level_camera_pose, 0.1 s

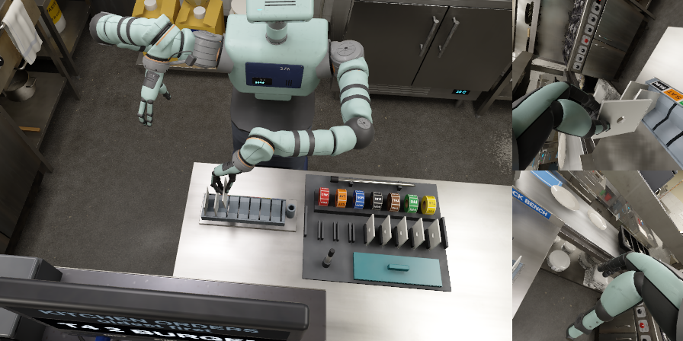R -259 887 697, 0 100 0, -45 0 -89, 81, tips 13 -10 103, 18 89 104, 3 90 105. L -88 1072 553, -4 93 -37, 100 1 -8, 0, tips 12 -34 105, 20 -46 105, 5 -46 105. Base. Camera 1249, 0 87 50, 100 0 0
R435722424500600500455500411081t500500500i500500500m500500500 L478768388496593463600501492000t500500500i500500500m500500500 B500500500

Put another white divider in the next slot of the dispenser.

L478775388495593463600502492000t502486495i498507497m499506497
